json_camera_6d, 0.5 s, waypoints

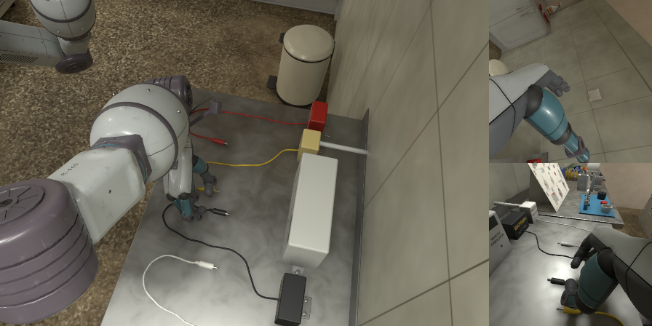R -86 91 859, 40 61 69, -33 80 -51, 12, tips 24 35 133, 26 81 135, 8 54 93. L -157 -459 782, 94 20 -28, -34 68 -65, 119, tips 21 13 152, 30 -130 154, 6 -130 154. Camera 823, 4 -52 -85
{"right": {"position": [-0.086, 0.091, 0.859], "rotation": [0.858, 0.023, -0.513, -0.327, 0.796, -0.510], "gripper": 0.012, "thumb": [0.024, 0.035, 0.133], "index": [0.026, 0.081, 0.135], "middle": [0.008, 0.054, 0.093]}, "left": {"position": [-0.157, -0.459, 0.782], "rotation": [-0.058, -0.705, -0.707, -0.343, 0.679, -0.649], "gripper": 0.119, "thumb": [0.021, 0.013, 0.152], "index": [0.030, -0.130, 0.154], "middle": [0.006, -0.130, 0.154]}}

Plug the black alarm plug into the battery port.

{"right": {"position": [-0.064, 0.114, 0.889], "rotation": [0.851, 0.032, -0.523, -0.338, 0.797, -0.501], "gripper": 0.013, "thumb": [0.024, 0.036, 0.134], "index": [0.025, 0.081, 0.136], "middle": [0.008, 0.055, 0.093]}, "left": {"position": [-0.157, -0.459, 0.781], "rotation": [-0.058, -0.705, -0.707, -0.344, 0.679, -0.649], "gripper": 0.119, "thumb": [0.021, 0.013, 0.152], "index": [0.030, -0.130, 0.154], "middle": [0.006, -0.130, 0.154]}}
